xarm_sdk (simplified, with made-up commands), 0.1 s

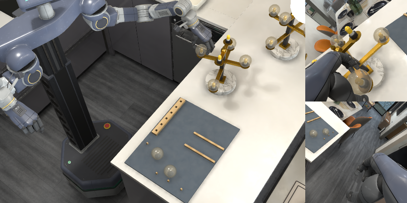R 342 -372 411, 0 0 -100, 99 15 0, 24, tips 15 20 125, 15 74 126, 6 44 75, -10 40 66, -21 40 59. L 504 476 227, 0 -1 -100, -99 -14 0, 60, tips 15 -7 124, 24 -82 125, 7 -82 125, -10 -43 56, -22 -42 51. Base. Camera 1264 -625 1614, -43 41 -80, 76 65 -8
right.set_servo_cartesian([342.2, -371.7, 411.3, -179.8, 0.1, 98.5])
right.set_gripper_position(211)
right.move_thumb(15.1, 19.9, 124.6)
right.move_index(15.3, 74.0, 125.6)
right.move_middle(6.4, 43.6, 74.5)
right.move_ring(-9.8, 40.3, 65.9)
right.move_little(-21.0, 39.5, 59.1)
left.set_servo_cartesian([504.2, 475.7, 226.6, 179.9, -0.3, -82.1])
left.set_gripper_position(532)
left.move_thumb(15.3, -7.0, 124.4)
left.move_index(24.2, -82.0, 125.2)
left.move_middle(6.6, -82.1, 125.5)
left.move_ring(-9.7, -43.0, 55.9)
left.move_little(-22.0, -41.9, 51.1)
base.move(0.0, 0.0, 0.0)

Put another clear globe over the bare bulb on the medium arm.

right.set_servo_cartesian([342.4, -371.7, 411.3, -179.9, 0.1, 98.5])
right.move_thumb(15.8, 20.5, 124.4)
right.move_index(14.4, 74.0, 125.5)
right.move_middle(6.3, 43.5, 74.6)
right.move_ring(-9.9, 39.7, 65.8)
right.move_little(-20.7, 39.5, 59.2)
left.set_servo_cartesian([504.3, 475.7, 226.7, 179.9, -0.3, -82.1])
left.set_gripper_position(670)
left.move_thumb(15.3, -0.4, 124.4)
left.move_index(24.2, -91.3, 125.2)
left.move_middle(6.6, -91.7, 125.5)
left.move_ring(-9.7, -41.5, 59.9)
left.move_little(-21.5, -40.4, 53.6)
